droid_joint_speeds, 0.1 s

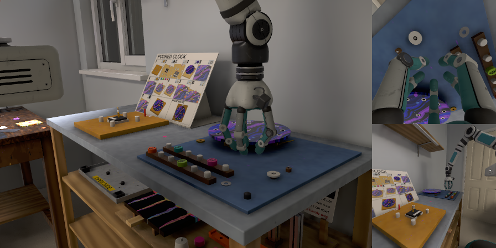R joints 15 42 107 0 32 -108, 550 -128 69, -1 1 -100, -5 100 1, 40, tips 0 -28 147, 27 -9 147, 16 23 146, -16 22 146, -26 -9 147. Torso joints 803. Base. Camera 28 -587 295, 58 77 -24, 79 -61 -4

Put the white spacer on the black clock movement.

[0.31, 0.06, -0.13, 0.03, 0.01, -0.34, 0.75, 0.000, 0.000, 0.000, 0.000, 0.000, 0.000, 0.000, 0.000, 0.000, 0.000, 0.000, 0.000, 0.000, 0.000, 0.000, 0.000, 0.000, 0.000, 0.00]
